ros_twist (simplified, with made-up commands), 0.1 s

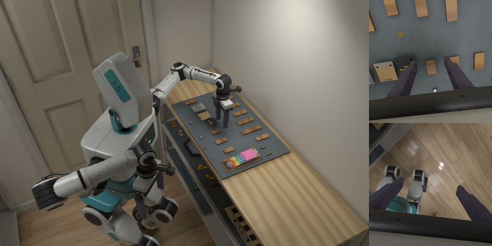R 297 -224 249, 0 0 -100, 0 -100 0, 128. L 348 451 81, 1 0 -100, 74 -67 0, 65. Base. Camera 726 -838 1308, -31 67 -68, 92 39 -3

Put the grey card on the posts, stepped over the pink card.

right_twist: {linear: {x: 0.000, y: 0.000, z: 0.000}, angular: {x: 0.00, y: 0.00, z: 0.00}}
right_gripper: {position: 0.128}
left_twist: {linear: {x: -0.199, y: 0.133, z: -0.001}, angular: {x: 0.00, y: 0.00, z: 0.00}}
left_gripper: {position: 0.065}
cmd_vel: {linear: {x: 0.000, y: 0.000}, angular: {z: 0.00}}
